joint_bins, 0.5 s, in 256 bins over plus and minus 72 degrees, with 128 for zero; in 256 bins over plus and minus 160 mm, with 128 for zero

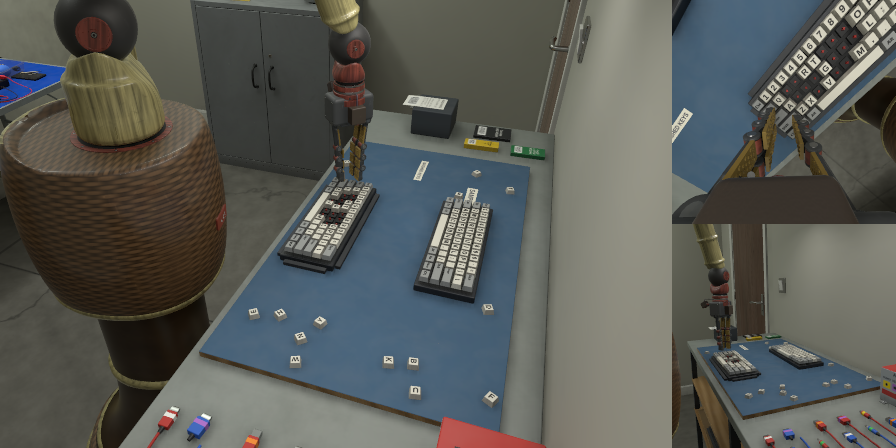R joints -22 14 42 104 -1 20 81, 446 166 77, 0 0 -100, -85 -52 0, 25. Torso joints 328. Base. Camera 532 -876 657, -9 82 -57, 99 11 0

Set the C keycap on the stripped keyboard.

111 134 125 121 128 133 59 54 128 128 128 128
